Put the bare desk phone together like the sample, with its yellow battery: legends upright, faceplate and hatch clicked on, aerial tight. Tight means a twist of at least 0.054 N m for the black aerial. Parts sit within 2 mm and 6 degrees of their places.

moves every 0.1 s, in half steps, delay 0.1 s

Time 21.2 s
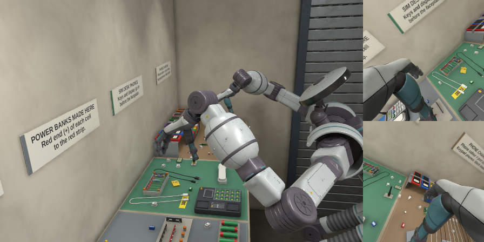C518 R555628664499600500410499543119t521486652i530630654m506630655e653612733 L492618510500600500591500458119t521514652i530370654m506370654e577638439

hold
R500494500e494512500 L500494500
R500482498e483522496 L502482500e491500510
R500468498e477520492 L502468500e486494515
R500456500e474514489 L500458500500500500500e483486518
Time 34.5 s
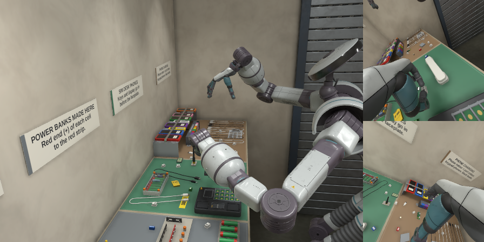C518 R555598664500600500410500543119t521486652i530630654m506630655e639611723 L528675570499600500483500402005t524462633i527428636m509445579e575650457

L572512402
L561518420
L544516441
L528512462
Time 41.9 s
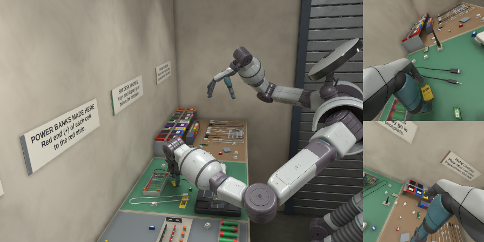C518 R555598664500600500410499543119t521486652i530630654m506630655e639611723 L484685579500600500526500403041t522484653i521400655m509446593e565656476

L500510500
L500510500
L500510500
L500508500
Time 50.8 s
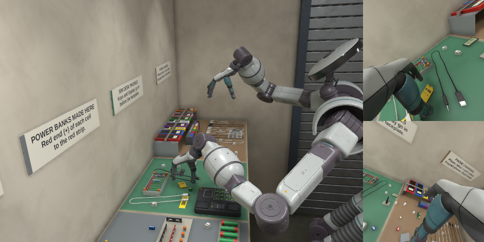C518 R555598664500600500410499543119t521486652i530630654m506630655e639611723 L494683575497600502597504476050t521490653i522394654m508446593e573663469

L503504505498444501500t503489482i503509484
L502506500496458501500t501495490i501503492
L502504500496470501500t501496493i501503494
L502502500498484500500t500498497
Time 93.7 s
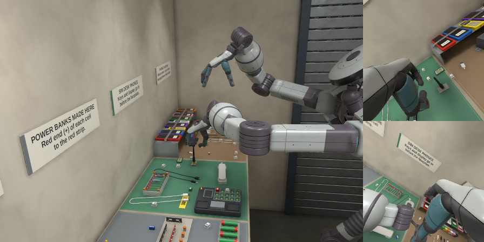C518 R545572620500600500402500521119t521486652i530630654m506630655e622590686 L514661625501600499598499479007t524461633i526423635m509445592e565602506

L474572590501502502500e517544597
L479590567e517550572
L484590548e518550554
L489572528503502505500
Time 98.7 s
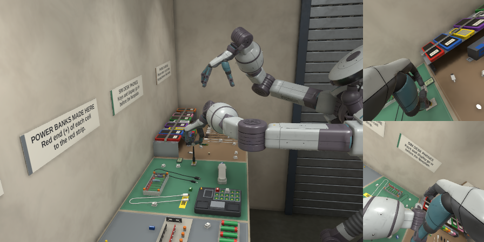C518 R545572620500600500402500520119t521486652i530630654m506630655e622591686 L511662640499600501598501478005t524460633i527425636m509445579e567606521

L537508385499506498500e490502374
L536526379499518498500e497514361
L534532379499536498500e507518347
L538536382499556498500e519522340
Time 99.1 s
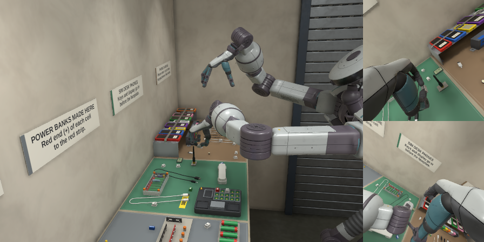C518 R545572620500600500402500520119t521486652i530630654m506630655e622591686 L518660617499600500596501472005t524460633i527425636m509445579e564605494

L537534384499568496500e531524341
L537530385501572496500e541520351
L536532389501572496500e548522364
L532530397500568498500e547504386
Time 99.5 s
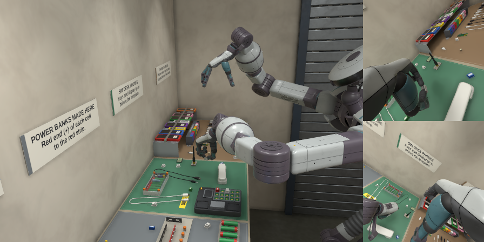C518 R545572620500600500402500520119t521486652i530630654m506630655e622591686 L526667591499600499573500432005t524460633i527425636m509445579e570609461

L530530402500566498500e544500406
L530530404501564496500e543514420
L528528404501562496500
L527526408501558496500
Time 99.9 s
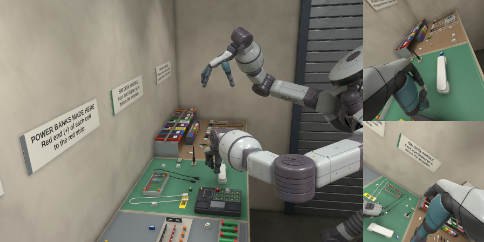C518 R545572620500600500402500521119t521486652i530630654m506630655e622591686 L533673570498600500531500405005t524460633i527425636m509445579e580611439

L526526414501556496500
L521522431499546498500
L514516450499534498500
L509510473499518498500e506502493
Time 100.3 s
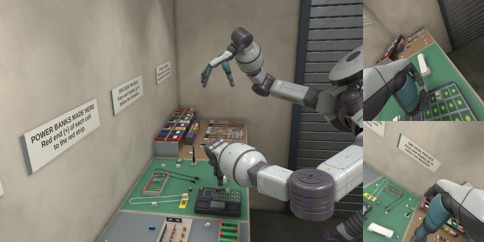C518 R545572620500600500402500520119t521486652i530630654m506630655e622591686 L538678552499600501492501400005t524460633i527425636m509445579e587617428

L502504490499506498500
hold
L500502500
hold
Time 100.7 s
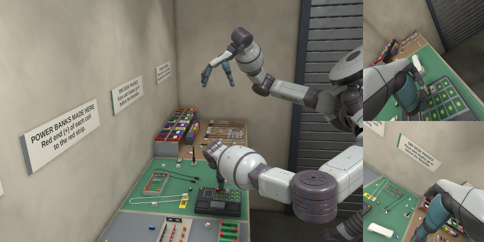C518 R545572620500600500402500521119t521486652i530630654m506630654e622591686 L539679548500600500483500401005t524460633i527425636m509445579e588618427

hold
hold
L500502500
hold
hold
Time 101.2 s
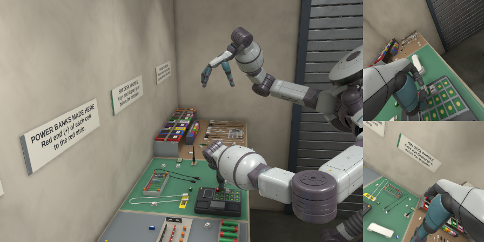C518 R545572620500600500402500521119t521486652i530630654m506630655e622591686 L540680548500600500483500401005t524460633i527425636m509445579e588618427

hold
L499508498
L497518497
L497520497
L498516500
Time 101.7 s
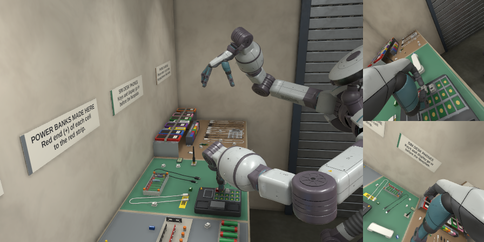C518 R545572620500600500402500521119t521486652i530630654m506630655e622591686 L539682548500600500483500401005t524460633i527425636m509445579e588619427

L500512500
L500508500
L500504500
hold
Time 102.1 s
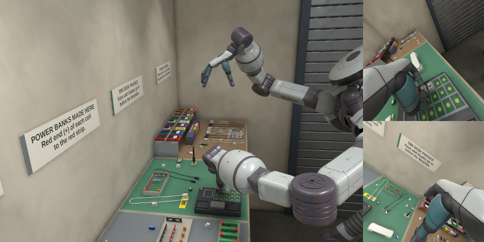C518 R545572620500600500402500521119t521486652i530630654m506630655e622591686 L539685548500600500483500401005t524460633i527425636m509445579e588620427

hold
Lt501496499i501503499
Lt500499500i500501500
Lt500501500i500499500
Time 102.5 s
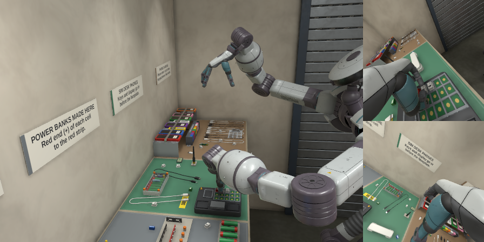C518 R545572620500600500402500521119t521486652i530630654m506630655e622591686 L539685548500600500483500401005t524460634i527425636m509445579e588620427

hold
Lt500502500i500499500
Lt500502500i500498500m500500501
Lt500503500i499496500m500501506
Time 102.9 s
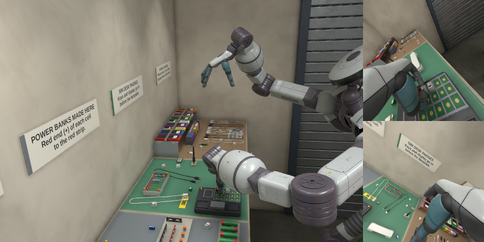C518 R545572620500600500402500521119t521486652i530630654m506630655e622591686 L539685548500600500483500401006t524461634i527424636m509445579e588620427

Lt500501500m500502509
Lm500502509
Lm500500507
L500498500m500499505
